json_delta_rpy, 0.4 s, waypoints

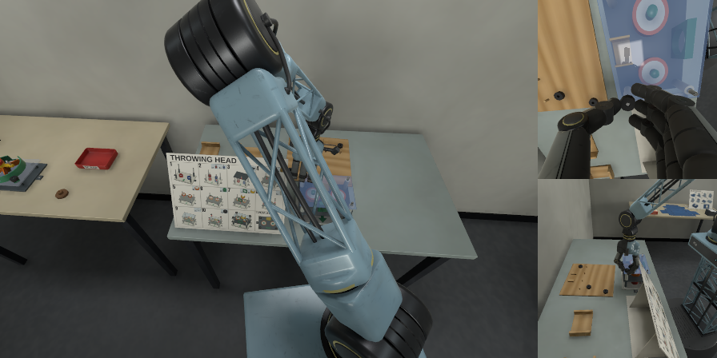R 611 -14 972, 0 1 -100, -92 39 1, 21, tips 0 -22 175, 30 14 177, 0 22 179, -30 14 177. Base. Camera 15 194 1714, 61 -8 -79, -12 -99 0

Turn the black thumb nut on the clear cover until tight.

{"arm": {"position": {"x": -0.7, "y": 0.6, "z": -0.9}, "rotation": {"roll": 0.0, "pitch": 0.1, "yaw": 0.1}, "grip": 0.19, "thumb": {"thumb_x": 0.0, "thumb_y": -5.3, "thumb_z": -0.2}, "index": {"index_x": 0.0, "index_y": 4.5, "index_z": -0.6}, "middle": {"middle_x": 0.0, "middle_y": 5.5, "middle_z": 0.2}, "ring": {"ring_x": 0.0, "ring_y": 4.3, "ring_z": -0.6}}, "base": {"forward": -0.3, "left": 0.0, "turn_left": 0.0}}
